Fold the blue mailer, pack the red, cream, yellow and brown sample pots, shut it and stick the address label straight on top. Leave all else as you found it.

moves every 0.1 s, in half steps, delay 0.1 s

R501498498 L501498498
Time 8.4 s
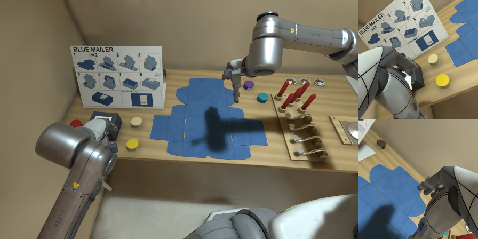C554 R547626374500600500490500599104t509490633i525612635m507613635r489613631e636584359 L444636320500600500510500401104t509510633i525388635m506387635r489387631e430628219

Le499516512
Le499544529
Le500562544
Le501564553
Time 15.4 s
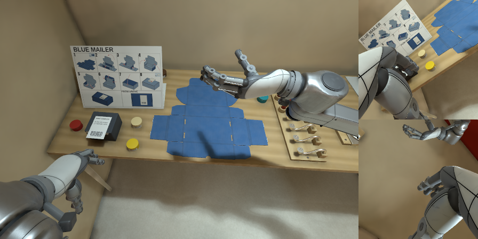C554 R533586357449515585416471455104t509490633i525612635m506613635r489613631e657603291 L443623285500600500494500400104t509510633i525388635m506387635r489387631e421644214

R560580595370564535500
R563588570380568529500
R569592546392572524500e495456502 Le499498502
R575592524401574519500e496454500
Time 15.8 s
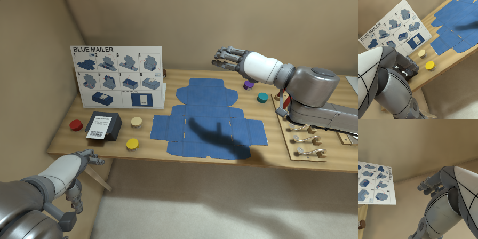C554 R546605370475570567421446528104t509490633i525612635m506613635r489613631e657595291 L442623285500600500494500400104t509510633i525388635m506387635r489387631e421644214

R580588506411576516500e494450499
R581578491423574511500e495448497
R578568479435570505500e492456498
R575556471445566499500e489460499
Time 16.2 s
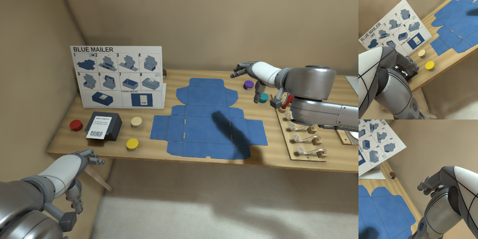C554 R563625368491597524458475587104t509490633i525612635m506613635r489613631e657586290 L442623285500600500494500400104t509510633i525388635m506387635r489387631e421644214

R569546465454560495500e493464496
R561536463462552495500e489470499
R550526467471542495500e492474498
R540516473479532494500e492476498
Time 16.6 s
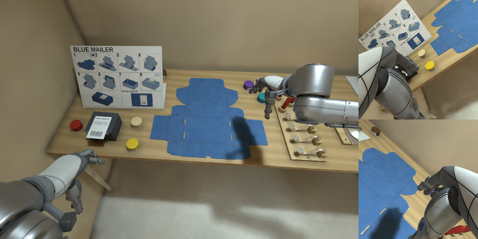C554 R576634360497600497495503600104t509490633i525612635m506613635r489613631e657580289 L442623285500600500494500400104t509510633i525388635m506387635r489387631e421644214

R530508480485522495500
R518504487491514496500
hold
hold
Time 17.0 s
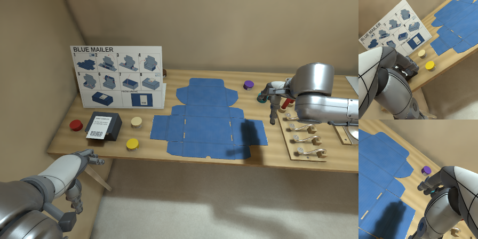C554 R580636357499599490507510599104t509490633i525612635m506613635r489613631e656578289 L442623285500600500494500400104t509510633i525388635m506387635r489387631e421644214

hold
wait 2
R504496497
R504496496
hold
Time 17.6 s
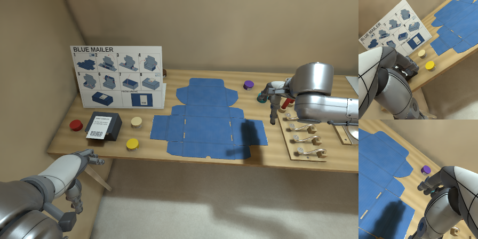C554 R580635357499599490507510599104t509490633i525612635m506613635r489613631e656577289 L442623285500600500494500400104t509510633i525388635m506387635r489387631e421644214

hold
hold
R504512513497500501500 L521510547497500501500e477452488
R507526530495500502500 L542524595495500502500e457396487
R510536538493500501500 L549534612493500501500e465390516
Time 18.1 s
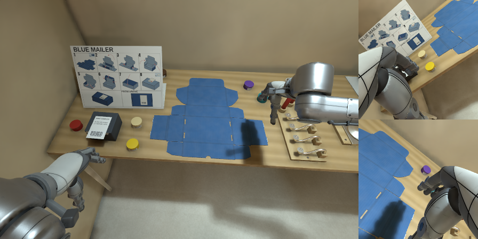C554 R581637359499599488507512599104t509490633i525612635m506613635r489613631e655579290 L445625292500600498494498400104t509510633i525388635m506387635r489387631e416632212

R511536537494500499500 L549534612496500500500
R508534533496500500500 L549532612498500499500
R508534529496500500500 L549530612498500499500e519480601
R508536524497500501500 L549530612498500499500e533504613
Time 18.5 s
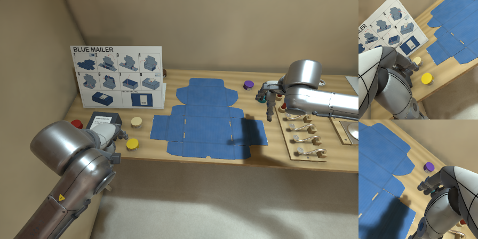C554 R582646368499598482506518598104t509490633i525612635m506613635r489613631e650585292 L456633320499600490494490401104t509510633i525388635m506387635r489387631e416618229

R507536521497500501500 L551530613498500499500e546522617
R505538521497500501500 L551530613498500499500e558530616
R506538519 L551530613498500499500
R505536512500500500500 L551530613497500501500
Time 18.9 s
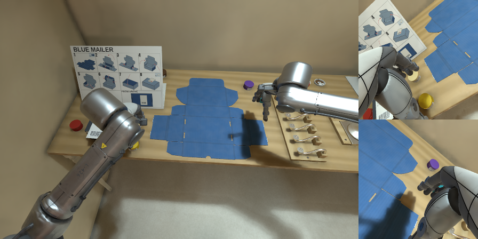C554 R583654372499598480506520598104t509490633i525612635m506613635r489613631e646591294 L465640341500599486494486401104t509510633i525388635m506387635r489387631e428623254

R503536504500500500500 L551530613497500501500
R503538499 L551530613497500501500
R503538499 L550534610496500503500e598510594
R501538498 L545546597e595514582
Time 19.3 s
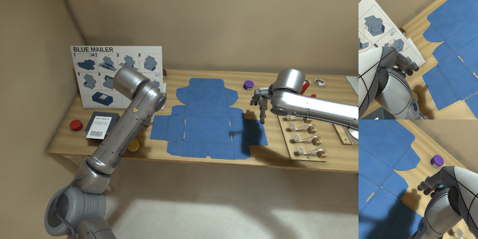C554 R584663374499598479506521598104t509490633i525612635m506613635r489613631e645596294 L475647366500598481494481402104t509510633i525388635m506387635r489387631e446624276

R501538498 L539564578499500502500
R502534496500500500500 L524578546
R502534496e488518501 L511588519
R500536496 L504594502
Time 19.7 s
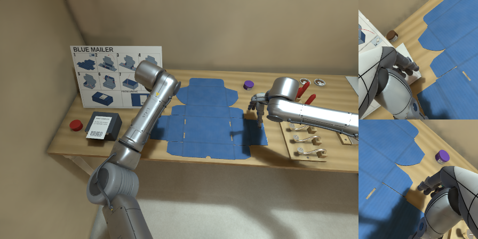C554 R584671374499598479506521598104t509490633i525612635m506613635r489613631e644600294 L482662380499598478494478403104t509510633i525388635m506387635r489387631e458629283

R500534496 L504588497
R502522496 L504556497
L503518499
hold
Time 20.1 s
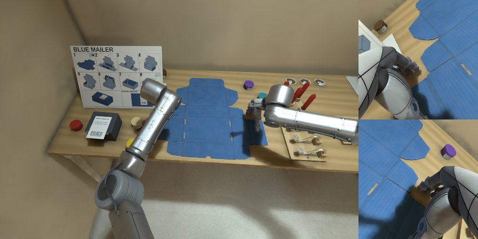C554 R584678374499598479506521598104t509490633i525612635m506613635r489613631e643603294 L482677381499598479494479402104t509510633i525388635m506387635r489387631e459636281

hold
hold
hold
L502496496
L503494495
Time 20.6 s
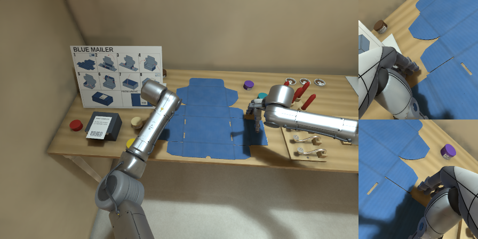C554 R584677374499598479506521598104t509490633i525612635m506613635r489613631e643603294 L482677381499598480494479402104t509510633i525388635m506387635r489387631e459636281

hold
hold
hold
R503516499 L504516497
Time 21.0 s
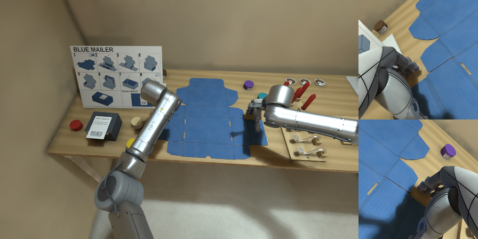C554 R584678374499598479506521598104t509490633i525612635m506613635r489613631e643603294 L482677380499598480494480402104t509510633i525388635m506387635r489387631e459636281

R502532496 L504530497500502500500
R501524489 L502524492
R502506479 L501504480
R510502458 L509498460
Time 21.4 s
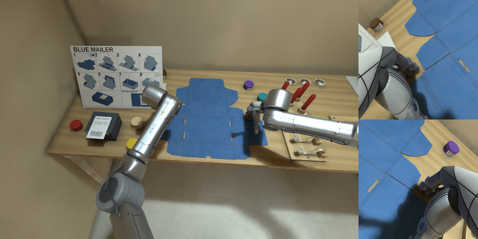C554 R584681371499598480506520598104t509490633i525612635m506614635r489613631e645606294 L482681378499598480493480402104t509510633i525388635m506387635r489387631e458638279

R520502443 L520498443
R524502434m500498501e551496488 L525498437
R525502432m500498501e550490485 L523498436
R524502434m500497501 L523500436
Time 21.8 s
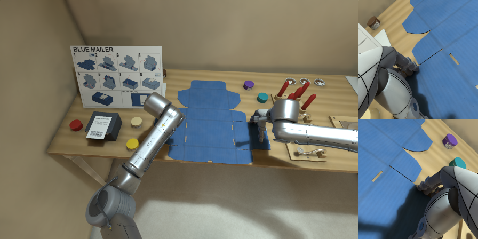C554 R589681358499598481506519598104t509490633i525613635m507614635r489613631e657604291 L487681364498598481493481402104t509510633i525387635m506386635r489387631e451643271

R523502436 L523500436
R526502435i500499500 L523500436
R525502437 L523500437
R522502444 L521500445m500502501
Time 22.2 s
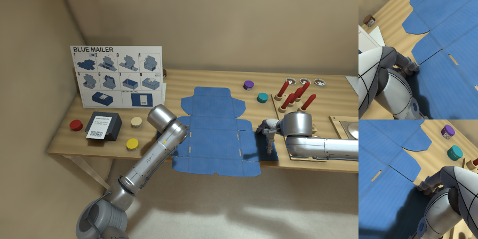C554 R593682346499598481506519598104t509490633i525612635m507613636r489613631e667603286 L491681353498598481493481402104t509510633i525387635m506386635r489387631e446647263

R517502453m499498500 L516500454
R516502459e521494490 L514500462
R515502465 L514500469e494504495
R509502478 L508500479m500502500
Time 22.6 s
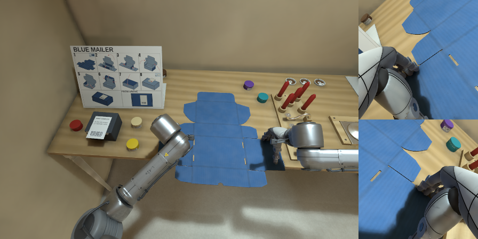C554 R596682338499598480506520598104t509490633i525612635m506612635r489613631e673602284 L494681344499598481493481402104t509510633i525387635m506386635r489387631e444650259

hold
Lm501502500
hold
Ri499500500
Ri499499500m500499501 L503500499m500502501e484466510
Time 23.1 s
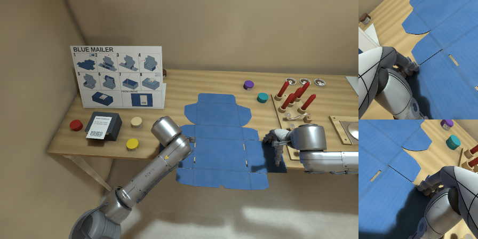C554 R596682337499598480506520598104t509490633i525612635m506612635r489613631e673602283 L494681343499598480493480402104t509510633i525387635m507387635r489387631e443649258

Ri499498501 Le467432512
Ri500497501 Le464420513
R502502496i500496501 Lm501502500e471418517
Ri500496501m500499500 Le477422515
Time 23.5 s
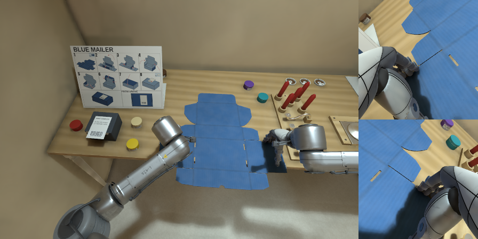C554 R596681337499598480506520598104t509490633i524610635m506612636r489613631e673602283 L495681344498598480493480402104t509510633i525387635m506388635r489387631e436633261

Ri500496501 Le483422516
Ri500496501 L502500496m501501501e489426517
Ri500496501m500500501 Le496456512
Ri500495501
